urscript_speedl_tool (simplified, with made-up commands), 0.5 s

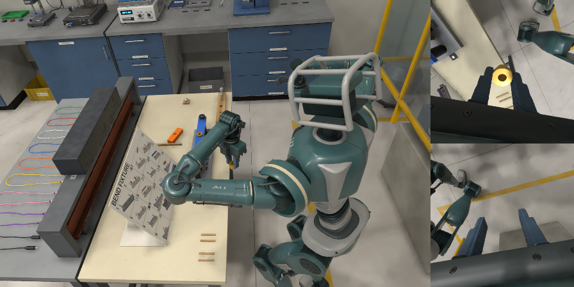R 296 885 1179, 1 100 -2, 10 2 99, 50. L -9 884 852, 0 100 0, 70 0 -71, 29. Base. Camera 1099, -6 67 74, 100 9 0

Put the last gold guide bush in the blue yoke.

right: speedl(in_tool([0.000, 0.000, 0.000, 0.00, 0.00, 0.00]), a=5)
right: rq_move(139)
left: speedl(in_tool([0.000, 0.000, 0.000, 0.00, 0.00, 0.00]), a=5)
left: rq_move(255)
set_base([0.217, -0.148, 0.430])
